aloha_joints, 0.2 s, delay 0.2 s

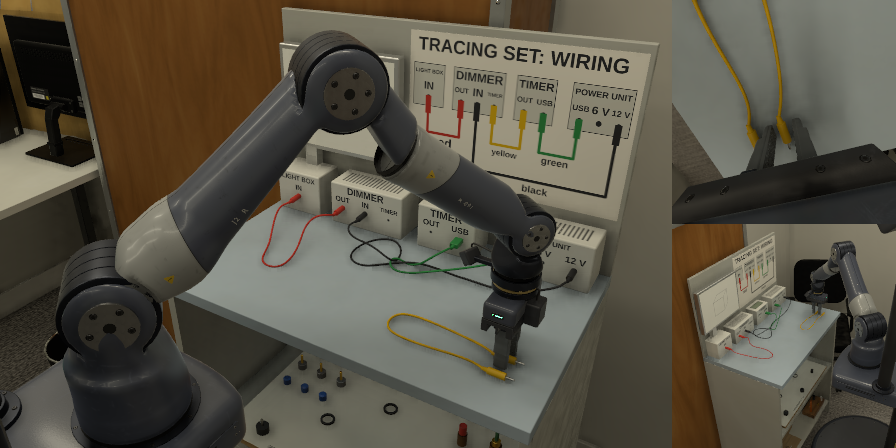R joints 41 55 71 0 54 50, 463 -353 13, 0 0 -100, 100 -2 0, 25. Torso joints 534. Base. Camera -305 -578 663, 72 50 -48, 55 -83 -3
[0.721, 0.968, 1.238, 0.005, 0.937, 0.870, 0.23, 0.534, 0.000, 0.000, 0.000]

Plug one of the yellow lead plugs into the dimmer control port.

[0.720, 0.973, 1.234, 0.004, 0.937, 0.871, 0.00, 0.534, 0.000, 0.000, 0.000]
